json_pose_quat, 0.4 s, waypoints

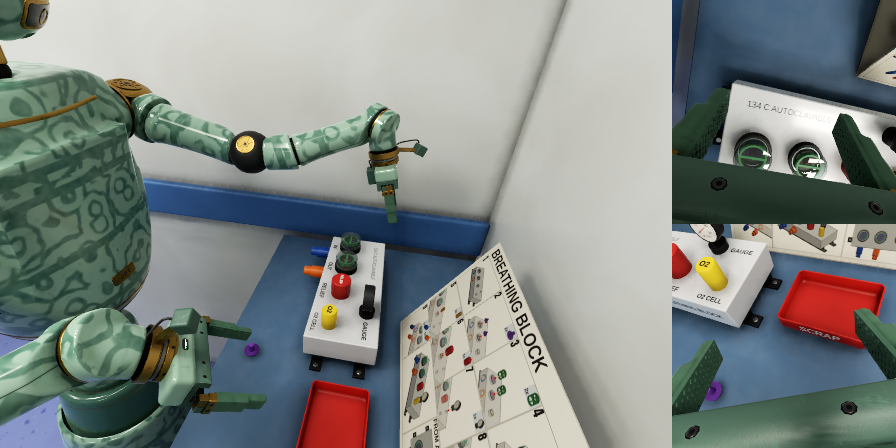R 497 -158 1015, 70 45 -56, 54 -84 -1, 110. L 682 291 1069, 27 -6 -96, 5 -100 7, 86. Camera 665 -446 1474, -14 83 -53, 98 19 5
{"right": {"position": [0.497, -0.158, 1.015], "rotation": [0.136, -0.848, -0.247, -0.450], "gripper": 0.110}, "left": {"position": [0.682, 0.291, 1.069], "rotation": [0.033, 0.990, 0.030, 0.137], "gripper": 0.086}}

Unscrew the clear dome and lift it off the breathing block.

{"left": {"position": [0.678, 0.280, 1.058], "rotation": [0.010, 0.964, -0.219, 0.148]}}
